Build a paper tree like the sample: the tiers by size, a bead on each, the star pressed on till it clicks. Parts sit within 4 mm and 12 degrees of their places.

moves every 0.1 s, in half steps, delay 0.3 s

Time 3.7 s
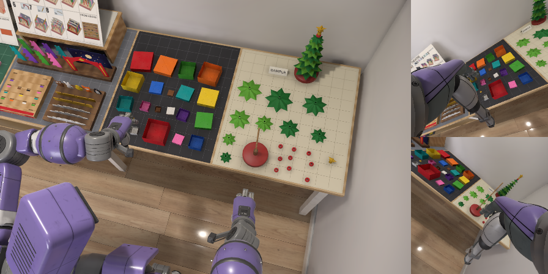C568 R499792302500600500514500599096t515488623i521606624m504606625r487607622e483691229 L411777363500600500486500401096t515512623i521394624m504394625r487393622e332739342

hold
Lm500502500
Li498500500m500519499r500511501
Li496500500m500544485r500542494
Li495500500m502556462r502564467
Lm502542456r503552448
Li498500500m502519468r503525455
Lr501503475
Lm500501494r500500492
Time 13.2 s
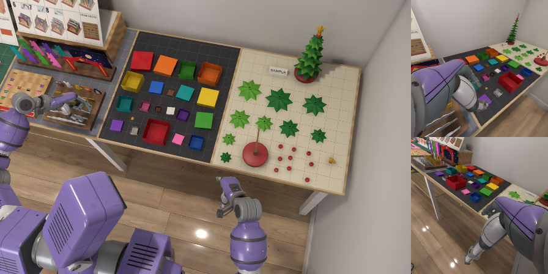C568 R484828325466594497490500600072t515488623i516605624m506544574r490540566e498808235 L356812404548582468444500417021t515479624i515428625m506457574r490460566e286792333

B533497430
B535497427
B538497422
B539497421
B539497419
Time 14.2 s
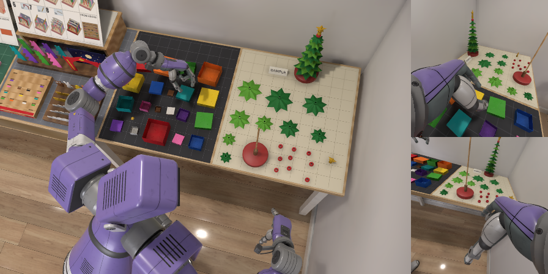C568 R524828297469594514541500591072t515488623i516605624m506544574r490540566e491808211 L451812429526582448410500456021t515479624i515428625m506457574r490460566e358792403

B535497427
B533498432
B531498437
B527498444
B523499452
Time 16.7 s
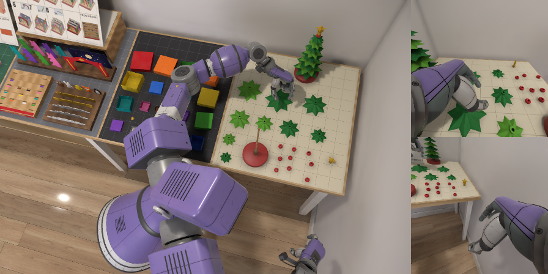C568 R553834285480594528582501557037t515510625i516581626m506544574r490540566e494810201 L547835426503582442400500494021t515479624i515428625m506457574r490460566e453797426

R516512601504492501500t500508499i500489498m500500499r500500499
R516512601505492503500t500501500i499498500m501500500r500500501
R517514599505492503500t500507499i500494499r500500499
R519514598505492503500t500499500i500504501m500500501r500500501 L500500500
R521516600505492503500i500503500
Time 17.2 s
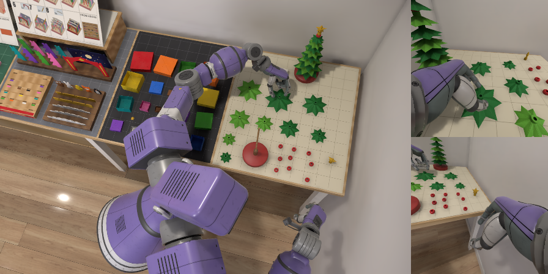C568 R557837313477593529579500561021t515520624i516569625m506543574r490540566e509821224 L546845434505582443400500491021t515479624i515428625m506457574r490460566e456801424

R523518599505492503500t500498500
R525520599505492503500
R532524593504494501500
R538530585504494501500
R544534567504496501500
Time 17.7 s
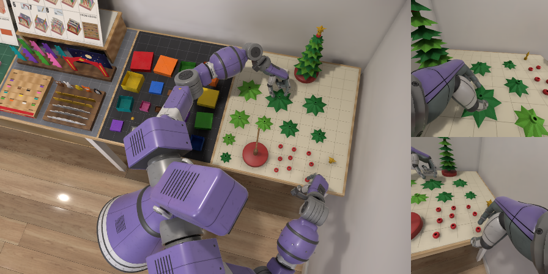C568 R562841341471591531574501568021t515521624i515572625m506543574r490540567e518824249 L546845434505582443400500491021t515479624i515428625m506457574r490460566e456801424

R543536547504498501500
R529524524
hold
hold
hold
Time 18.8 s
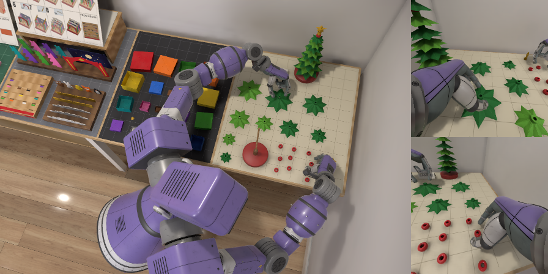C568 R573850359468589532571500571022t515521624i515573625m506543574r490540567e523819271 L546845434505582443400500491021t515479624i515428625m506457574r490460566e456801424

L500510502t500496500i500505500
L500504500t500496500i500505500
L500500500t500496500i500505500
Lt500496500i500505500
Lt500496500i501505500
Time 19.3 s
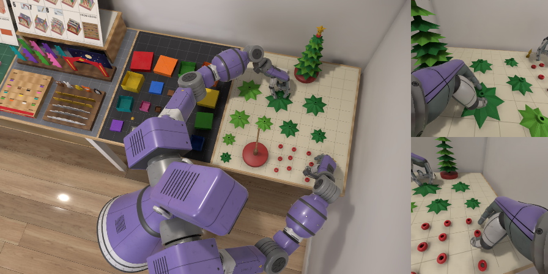C568 R573850359468589532571500571022t515521624i515573625m506543574r490540567e523819271 L547850435505582443400500491011t515472624i515435626m506457574r490460566e459802422

Lt500496500i501506500
Lt499495500i500503500
L500496498t500496499i500505499
L496470491t500492497i501508496m500500498r500500498
L491438482t501490496i502511495m500500497r500500497
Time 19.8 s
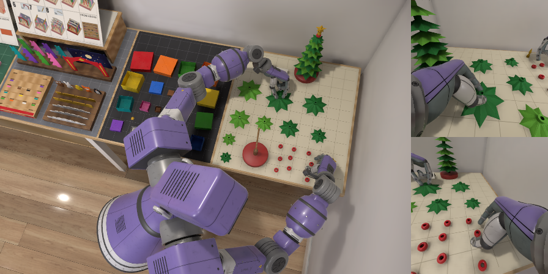C568 R573850359468589532571500571022t515521624i515573625m506543574r490540567e523819271 L547850435505582443400500491004t515468625i516440626m506457574r490460566e459802422

L486416470t501494498i501506498m500500497e451462527
L481408459t501493498i501507498m500500497r500500497
L478404454498500500500t501491498i501508498m500500497r500500497
L477404450t501490497i501510497m500500497
L476406448t502489497m500500497r500500497
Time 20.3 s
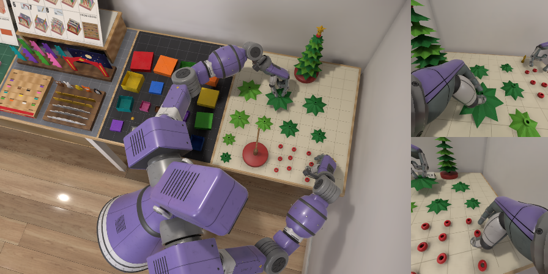C568 R573850359468589532571500571022t515521624i515573625m506543574r490540567e523819271 L545838431505582444400500491002t515467624i516442625m506456572r490460563e452798426

L476408448i502511496m500500497
L476410448t501488497i502512496m500500497r500499497
L474410447t501488496m500500497
L474412447
L476412446498502500500m500500497r500499499
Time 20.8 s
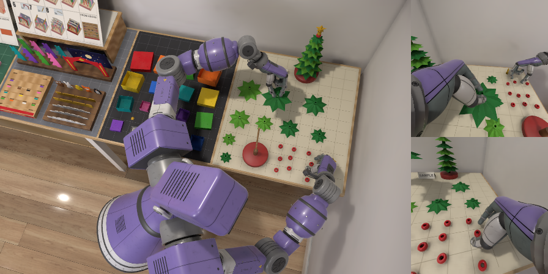C568 R573850359468589532571500571022t515521624i515573625m506543574r490540567e523819271 L539813418505582443400500491002t515466624i516442626m506456568r490460559e440786431

L475414444498512500500
L475414442500520500500e529490501
L475422436500522500500m500499499r500499499
L471428429498522500500
L465452418498514500500
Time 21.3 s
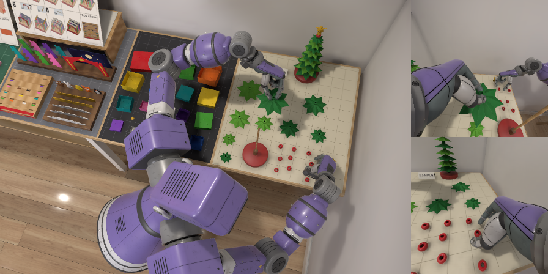C568 R573850359468589532571500571022t515521624i515573625m506543574r490540567e523819271 L533791404504582443400500492002t515466624i516442626m506456564r490458557e437779432

L459478411
L460500417
L470514431
L484512461
L495504487t502490497i502511496
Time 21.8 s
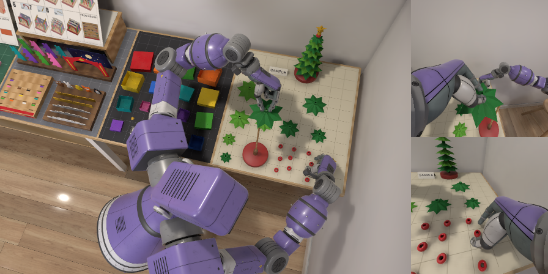C568 R573850359468589532571500571022t515521624i515573625m506543574r490540567e523819271 L524774385495582443400500508003t515466624i516442626m506455563r490457556e442777432

Lt501491498i501509497
Lt501495499i501506498m500500501
L500504500m500501502r500500502
L500522500t501494498m500501503r500501502
L500538500r500501503
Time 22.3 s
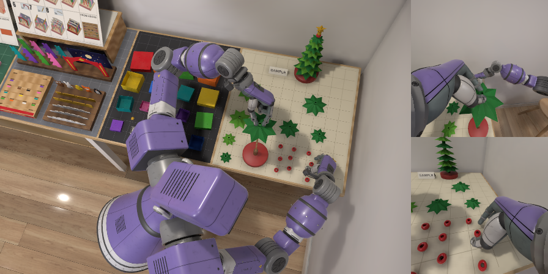C568 R573850359468589532571500571022t515521624i515573625m506543574r490540567e523819271 L518775373495582443400500508003t515466624i516442626m506455563r490457556e440776432

L498538500
L498532500
L500542500
L500560502
L500580502
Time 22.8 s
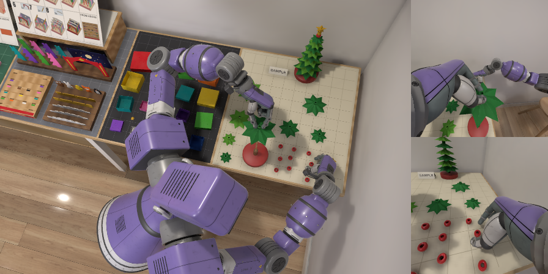C568 R573850359468589532571500571022t515521624i515573625m506543574r490540567e523819271 L518781372495582443400500508003t515467624i516442626m506456565r490458559e436776432

L500594500
L500602500t501493498m500500501
L500600502t501492498i501507498
L500602500t501491498i501509498m500500499r500500499
L500600500t501489497i501510497m500499498r500499498
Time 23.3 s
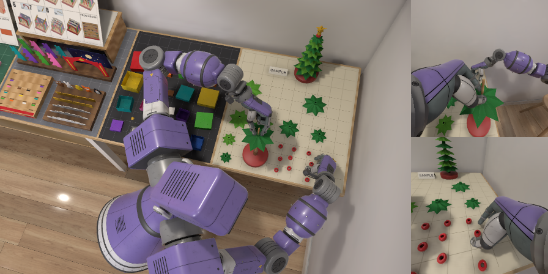C568 R573850359468589532571500571022t515521624i515573625m506543574r490540567e523819271 L518800373495582443400500508003t516467624i516442626m506456566r490458559e428773432

L500596500t501489497i501511496
L500588502t501488496i502512495m500499498r500499498
L500572500i502512496
L500550500
L500524500t501490497i502510497m500500499r500500499
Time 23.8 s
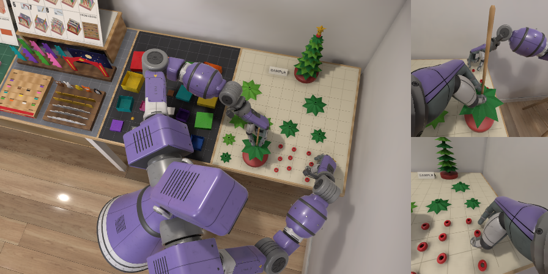C568 R573850359468589532571500571022t515521624i515573625m506543574r490540567e523819271 L518824373495582443400500508003t516467624i516442626m506455565r490458558e428778431

Lt501493499i501506498
L500502500t501494499i501505498m500501501r500501501
Lm500501502r500501502
R500502502t500503500i500498500 Lt500495499i500504499
R503510503t500505500i500496500 Lt500498500i500502500m500499500r500499500
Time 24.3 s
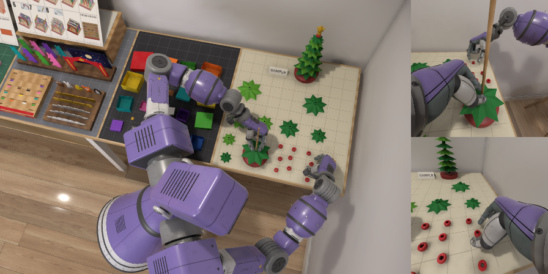C568 R573850359468589532571500571022t515521624i515573625m506543574r490540567e523819271 L518838373495582443400500508003t516467624i516442626m507455563r490457556e429784431

R506518507 Lt500501500i500499500m500499499r500499498
R503520505t500504500i500496500 L500500500500498500500t500501500
R501518504t500503500i500496500 L500500506t500502500i500498500m500500499
Rt500503500i500496500 L500496533500500500500t500503500i500498500
R500504500t500503500i500496500 L500492566t500505500i499493500m500501501r500501502
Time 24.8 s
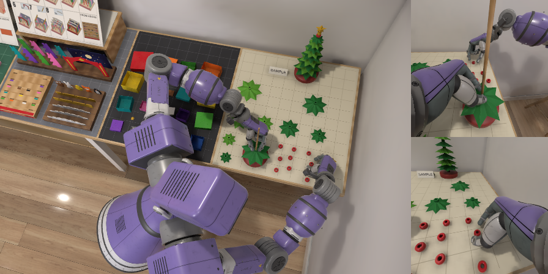C568 R574852360468589532571500571016t515525624i516570625m506543574r490540567e523819272 L518839373495582443400500508005t516468625i516441626m507455564r490457557e429784431

Rt500503500i500496500 L499496591t499510499i499489499m500501505r500501505
Rt500504500i500496500 L498502604500498500500i499489499m500500505r500503506
Rt499504500i500496500 L496506604500496500500m500500504r500502506
Rt499504500i500495500 L494508605500496500500t500502500i500497500m500500506r500501505
Rt499504500i500495500 L495512609500496500500r500500504
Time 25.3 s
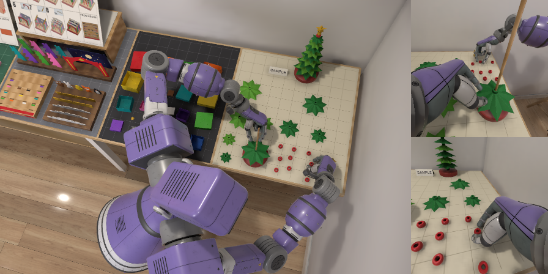C568 R574854360468589532571500571011t516528624i516565625m506543574r490540567e523819273 L518838382496582443400500507011t516472625i516437626m507455564r490458557e427778431

R498496500t499501500i500499500 L494514605500496500500m500501504
R488472501t499505498i500496498m500500498r500500498 L494514605502496500500
R476440502t500505498m500500497r500500497 L492516607502496500500m500500501e514526498
R464418505t501507499i501494499 L492518607500496500500e529538499
R454410506500502500500m500500497r500500497 L495516602500496500500
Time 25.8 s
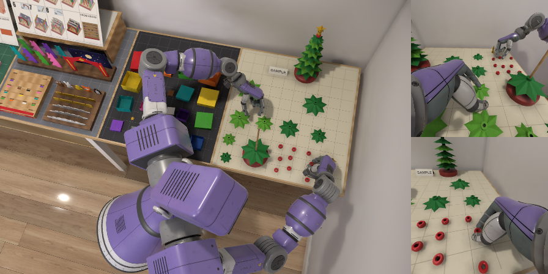C568 R574854360468589532571500571006t515531625i515560626m506543574r490540567e523819273 L517840414498582442400500503023t515479624i515427625m507456573r490460565e426777431

R452408504500504500500m500500497r500500497 L495518592502496501500
R450406505500504500500i501494498m500500497e523472486 L495514578
R448406505500506502500e531460486 L497508546
R446408506499506502500e534452489
R444410508499506502500e530454503
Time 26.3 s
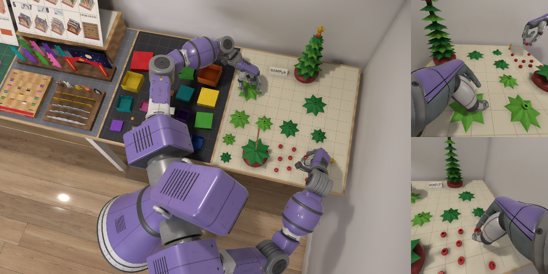C568 R565835361469589533572499570005t516532625i516560626m506544571r490540563e524818269 L515844439500581442400501500022t515479624i515427625m507456574r490460566e433787430

R446410508500506500500e522456513
R444408508500506500500e526444512
R442410509500506502500e527438518
R441414511500506502500e524434523 L500502500
R438412514500506500500e525412518
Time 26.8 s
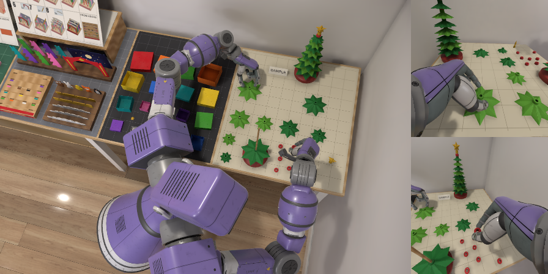C568 R549808363471589535576500565005t516532625i516560626m506544569r490540561e532806268 L515845448500582443400500500022t515479624i515427625m507456574r490460566e437790430

R432420517500506500500e521404519
R427436521500506500500e514410523
R426464525e504440532
R430488526500502502500
R457500517
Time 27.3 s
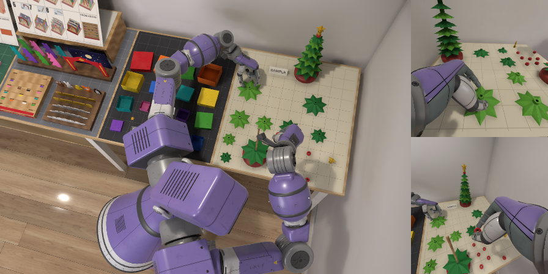C568 R534786366473589537580499560005t516532625i516560626m506544569r490540561e538785273 L515845448500582443400500499022t515479624i515427625m507456574r490460566e438790430

hold
R500500500
hold
R500502500
R498512500
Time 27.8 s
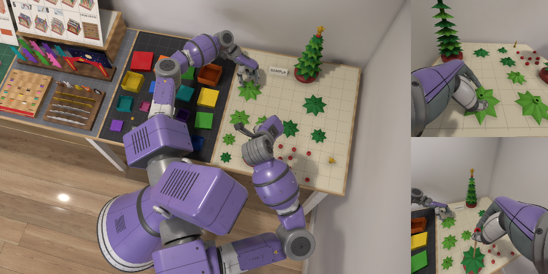C568 R519780371474589537582500558005t516532625i516560626m506544569r490540561e538777280 L515846448500582443400500499022t515479624i515427625m507456574r490460566e438790430

R496522501
R498536500
R500548500
R500570500
R500592500
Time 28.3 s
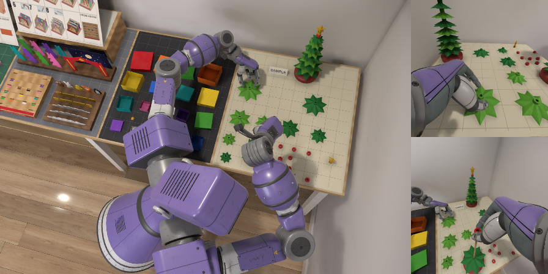C568 R518782371473589537581500558005t516532625i516560626m506544569r490540561e538779279 L515846448500582443400500499022t515479624i515427625m507456574r490460566e437790430

R500598500e491556473
R500602498
R500602498
R500602500
R500596500
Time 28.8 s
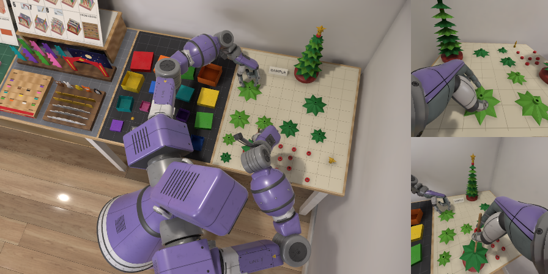C568 R518799371473589537581500558005t516532625i516560626m506544569r490540561e537792275 L515846448500582443400500499022t515479624i515427625m507456574r490460566e437790430

R500586500e482540480
R500570500
R500550500
R500526500
hold
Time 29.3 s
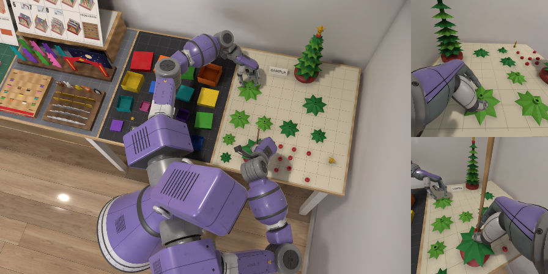C568 R518828371473589537581500558005t516532625i516560626m506544569r490540561e531807268 L515846448500582443400500499022t515479624i515427625m507456574r490460566e437790430

hold
hold
Rt500503499i500498499 L504510499t500495500i500504500
Rt500501500i500499500 L506518499
Rt500499500i500501500 L506520499t500495500i500504500
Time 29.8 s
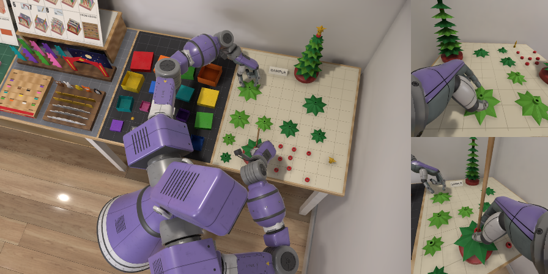C568 R518835371473589537581500558005t516532625i516560626m506544569r490540561e530810267 L515846448500582443400500499022t515479624i515427625m507456574r490460566e438790430

R505500497t500498500i500501500 L504518501t500496500i500504500
R525496477t500497500i500502500 Lt500496500i500504500
R551496456500498500500t500497500i500503500 L500504500t500496500i500504500
R575506446500492500500t500493500i500508500m500500502r500500502 Lt500496500i500504500
R590520448500486500500t499492499i499510499r500500503e510470427 Lt500496500i500504500
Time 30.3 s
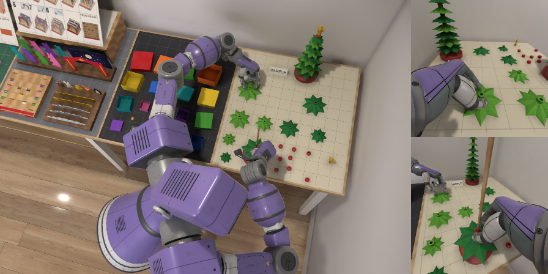C568 R519835371473589537581500558007t516530625i516561626m506544568r490540561e530810266 L516849448500582443400500499015t515474624i515432625m507456574r490460566e440793429

R594538455498480500500i499508500m500501503r500500504 Lt500496500i500504500
R588548465500480500500m500500502 Lt500496500i500504500
R577554478500486500500t500499500m500500502r500500502 Lt499496500i500504500
R557554489500492500500m500500502 L500494498i500505500
R530538496m500500502 L503468487t500497499i500503499
